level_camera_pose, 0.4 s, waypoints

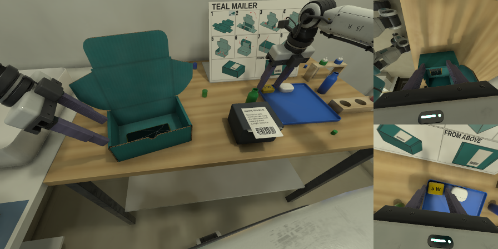R 334 368 535, -3 98 19, 99 0 17, 62. L -228 319 263, 47 86 18, -37 1 93, 70. Base. Head -17 49. Camera 402, 0 75 66, 100 0 0
R584592384497598519599500517062 L443580316547586518463501593070 B500500500 E500500

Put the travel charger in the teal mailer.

R584593384497598519598500518022 L443581316546587518463500593070
